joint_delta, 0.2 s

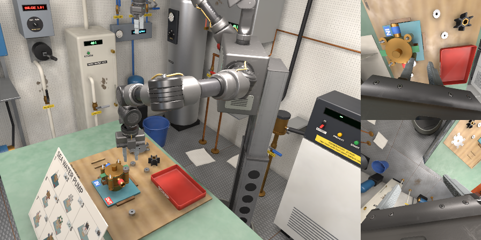R joints 141 8 -141 65 -84 62 126, 572 -240 543, 0 0 -100, 0 100 0, 110. L joints 107 51 -125 109 -66 3 -103, 474 385 169, 0 0 -100, -93 -37 0, 34. Torso joints 887. Base. Camera 235 1295 909, 4 -86 -51, -99 -9 7

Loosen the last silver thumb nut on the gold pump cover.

R499502503502501496503500 L485513502449502505219500 T501 B500500500
